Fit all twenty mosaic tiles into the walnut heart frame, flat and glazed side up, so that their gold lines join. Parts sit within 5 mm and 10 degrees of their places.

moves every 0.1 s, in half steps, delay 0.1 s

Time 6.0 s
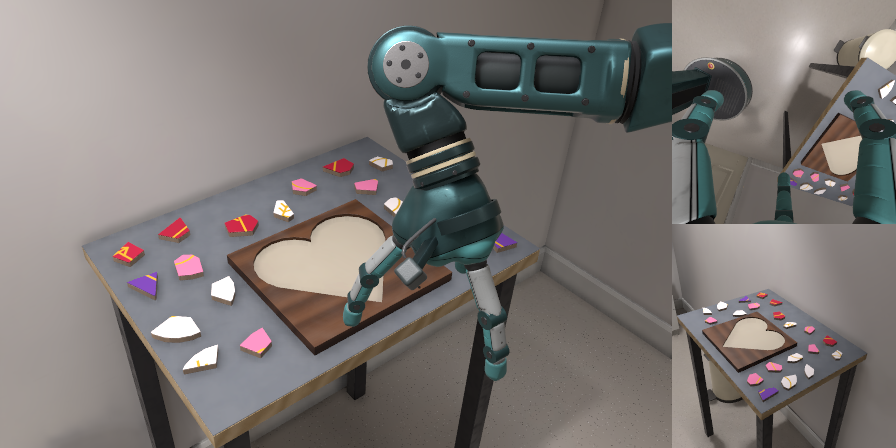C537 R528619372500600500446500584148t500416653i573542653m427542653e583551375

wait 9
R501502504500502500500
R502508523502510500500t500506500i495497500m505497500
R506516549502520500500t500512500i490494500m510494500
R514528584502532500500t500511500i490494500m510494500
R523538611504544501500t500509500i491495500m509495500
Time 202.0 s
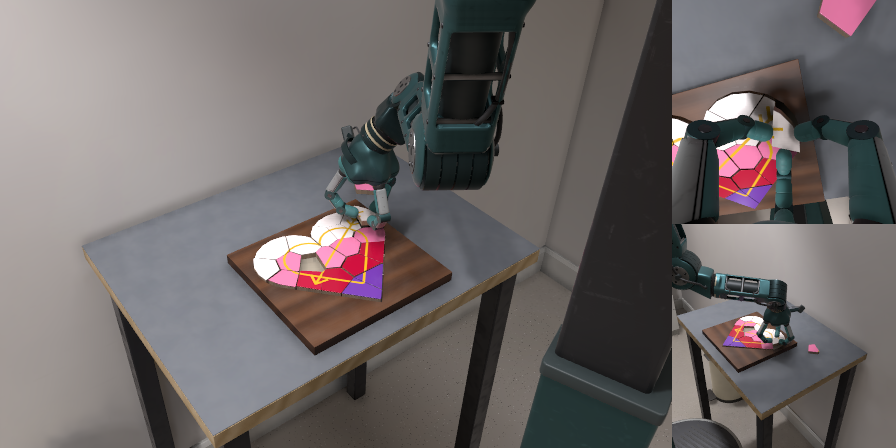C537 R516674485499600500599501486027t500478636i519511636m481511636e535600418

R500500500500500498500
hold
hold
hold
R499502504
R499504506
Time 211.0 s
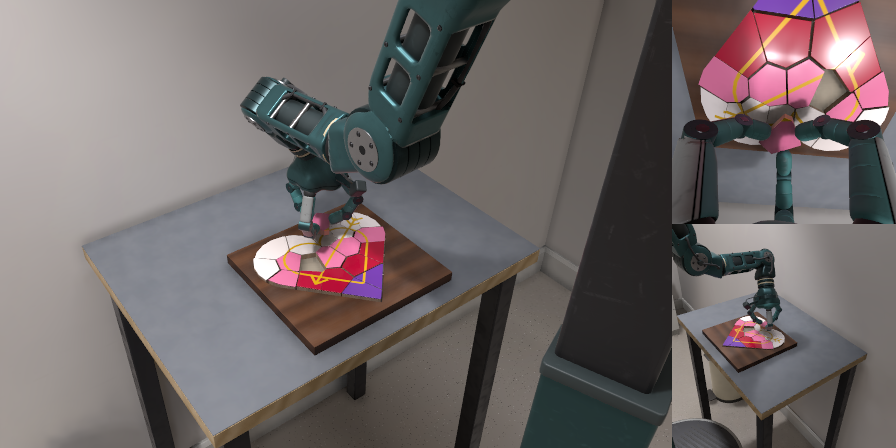C537 R494670470500600500407500462031t500475636i519511636m480512636e522600414

R493514430500462500500i495494496m506492495
R499516456500482500500i497495498m505493496
R501516482500494502500t500504498i498496498m504495497
Ri498495498m504495497
Ri498495498m504495497
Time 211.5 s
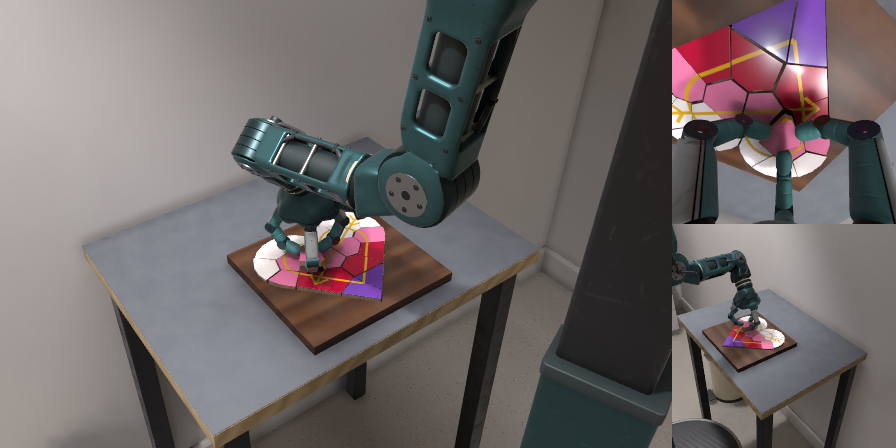C537 R492674457500600500420500439031t500475636i520511636m480512636e528601406

R500500500i498495498m504495497
Ri498495498m504495497
Ri498495498m504495497
Ri498495498m504495497
Ri498495498m504495497
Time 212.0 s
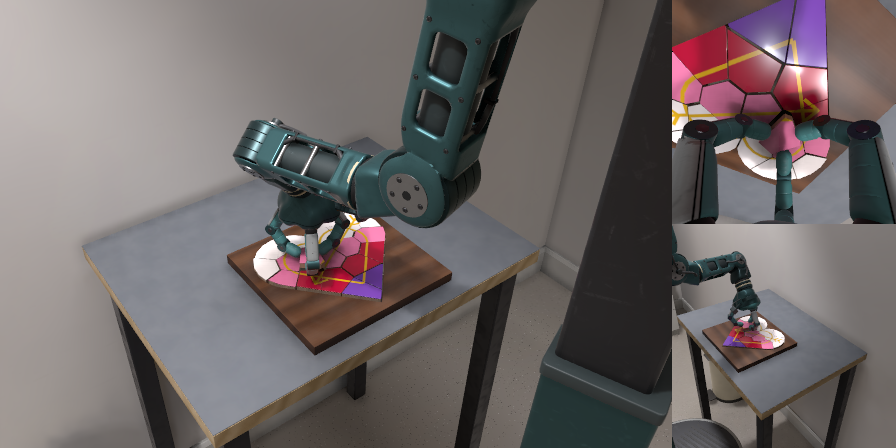C537 R492674457500600500420500440031t500475636i520511636m480512636e528601406

Ri498495498m504495497
Ri498495498m504495497
R500502500500498498500i498495498m504495497
R501506502i498495498m504495497
R501508502500498498500i498495498m504495497
R500508502i498495498m504495497
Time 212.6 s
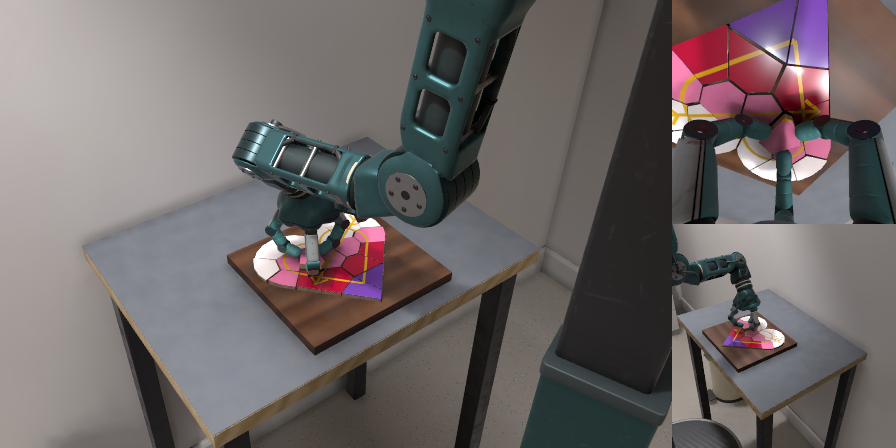C537 R492675457501600500421501439031t500475636i520511636m480512636e528601407

R500506500i498495498m504495497
R500506500t500503499i498497499m503496498
Rt500501499i499499499m501499499
Rt500499500i501500500m499500500
Rt500498500i501501500m499501500
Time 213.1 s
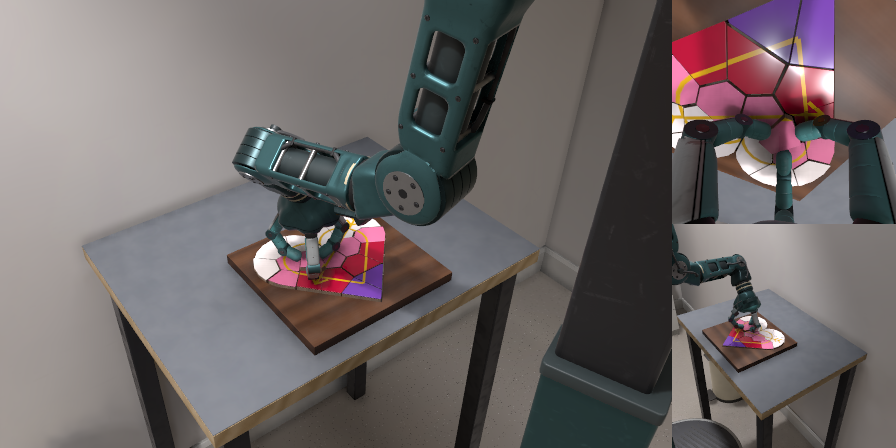C537 R492676457501600501421501439031t500475636i520511636m479512636e527601407

Rt500497500i502501500m498501500
Rt500498500i503502500m497501500
hold
hold
Ri501501500
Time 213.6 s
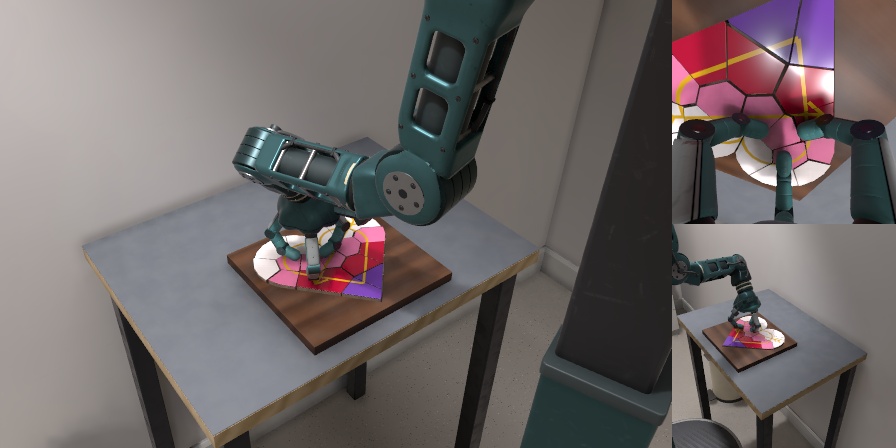C537 R492676457501600501421501439038t500472636i523513636m477513636e527601407

hold
Rt500501500
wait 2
R500480500500500502500
R500458498t500497500i503502500m498501500
R499446498t500492503i507504504m493504504
R496436493500496500500t500489509i512507512m488507512
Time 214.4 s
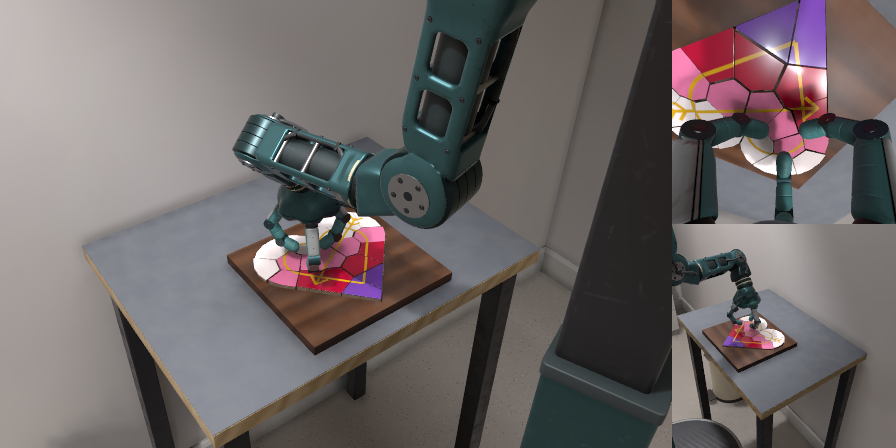C537 R492669457500600500421500439043t500470637i526515637m475515637e529601405

R486416476500488500500t500485515i514508515m486508515
R471404453500478500500t500484512i512507510m487507510
R452436422498464500500t500487507i511506505m489507505
R437478397498452500500i507504502
R441504400498452500500
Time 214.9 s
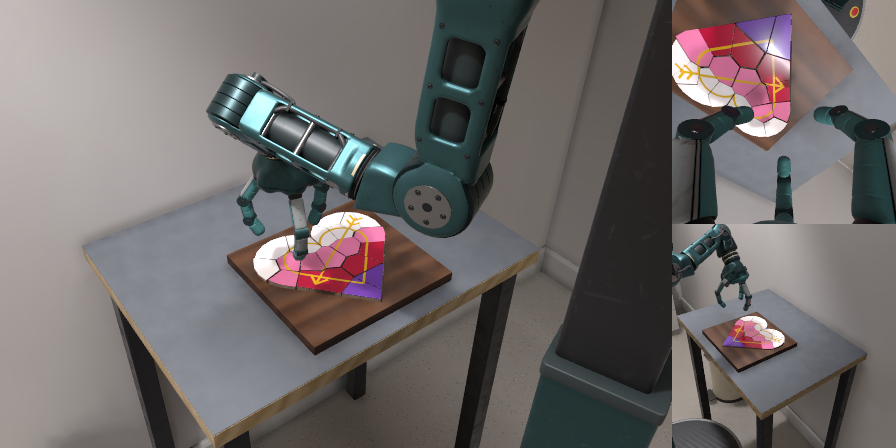C537 R482651441500600501440501420085t500449653i544525652m456526652e532602402

R452514420498460500500t500497500
R469518451498474500500
R485516478500488502500
R496510493
hold
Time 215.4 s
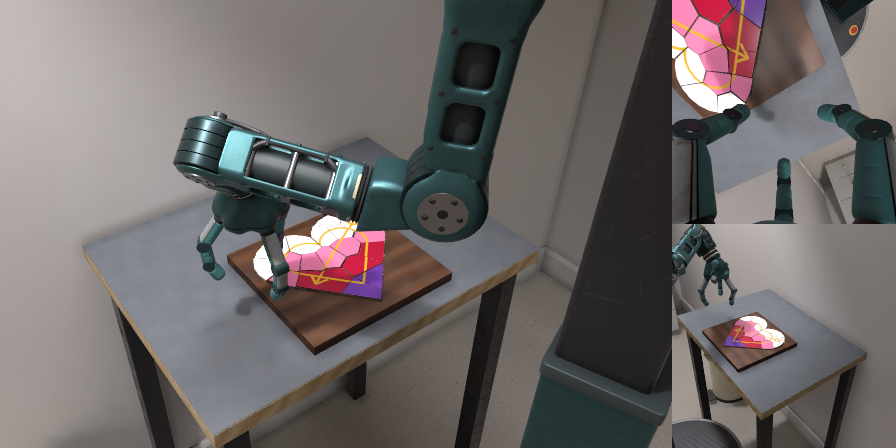C537 R475655429500600501458501409089t500447653i546526652m454526652e532602401

hold
hold
hold
hold
hold
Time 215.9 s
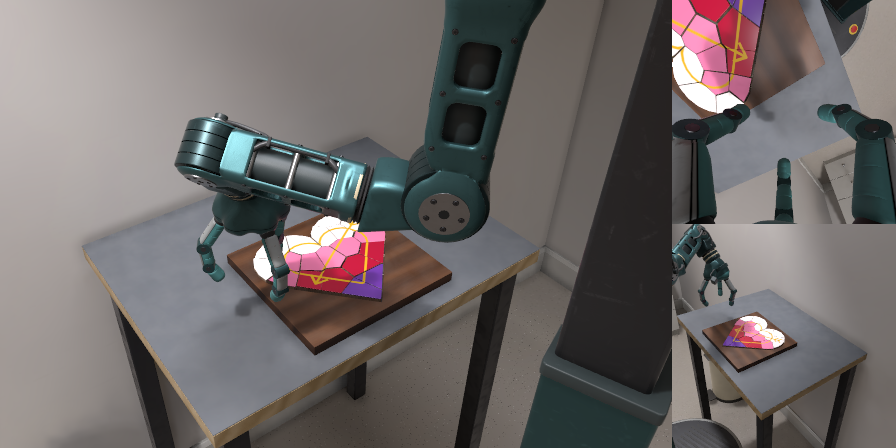C537 R475655429500600501458500409089t500447653i546526652m454526652e532602401

hold
hold
hold
hold
hold
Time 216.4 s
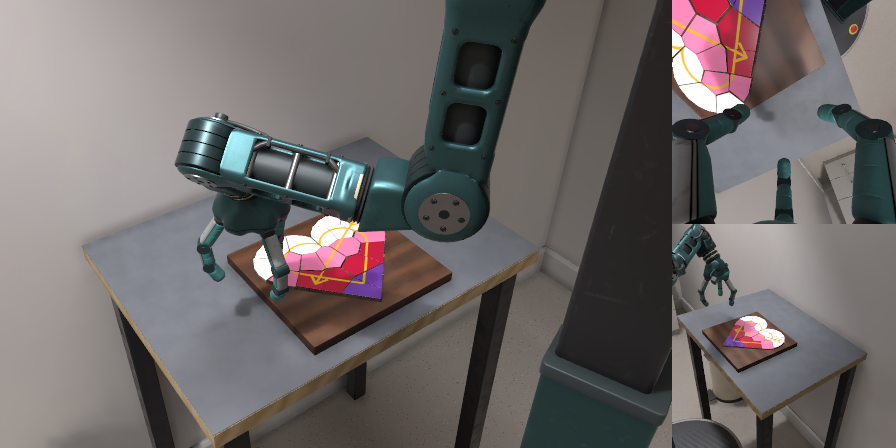C537 R475655429500600501458500409089t500447653i546526652m454526652e532602401

done
